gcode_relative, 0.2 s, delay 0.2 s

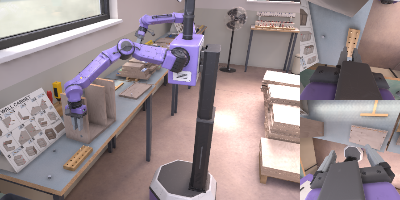R 463 -274 1172, 20 37 -91, 23 -92 -32, 94. L 495 612 966, 0 -1 -100, -100 5 0, 19. Base. Camera -160 1642 1663, 24 -88 -42, -96 -27 1

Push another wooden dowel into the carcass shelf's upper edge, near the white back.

T2 G91 G1 X0.1 Y0.5 Z-24.5
